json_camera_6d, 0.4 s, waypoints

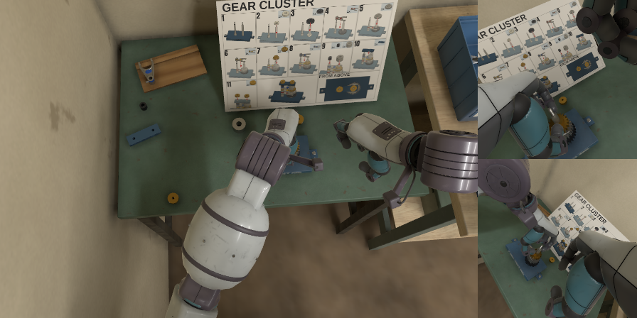R 244 -6 836, 1 33 94, -53 -80 29, 20, tips 25 30 134, 26 86 135, 9 54 93. L 125 -36 971, 23 33 91, -8 94 -32, 13, tips 24 -35 133, 26 -81 135, 9 -56 79. Camera 1849, -1 -33 -95
{"right": {"position": [0.244, -0.006, 0.836], "rotation": [-0.851, 0.500, -0.163, -0.526, -0.801, 0.288], "gripper": 0.020, "thumb": [0.025, 0.030, 0.134], "index": [0.026, 0.086, 0.135], "middle": [0.009, 0.054, 0.093]}, "left": {"position": [0.125, -0.036, 0.971], "rotation": [0.970, 0.000, -0.245, -0.082, 0.943, -0.323], "gripper": 0.013, "thumb": [0.024, -0.035, 0.133], "index": [0.026, -0.081, 0.135], "middle": [0.009, -0.056, 0.079]}}

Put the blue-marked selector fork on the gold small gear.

{"right": {"position": [0.244, -0.006, 0.835], "rotation": [-0.851, 0.500, -0.163, -0.526, -0.801, 0.287], "gripper": 0.021, "thumb": [0.025, 0.030, 0.134], "index": [0.026, 0.086, 0.135], "middle": [0.009, 0.054, 0.093]}, "left": {"position": [0.100, -0.067, 0.926], "rotation": [0.972, -0.059, -0.228, -0.017, 0.947, -0.321], "gripper": 0.018, "thumb": [0.024, -0.031, 0.133], "index": [0.025, -0.085, 0.135], "middle": [0.009, -0.055, 0.091]}}
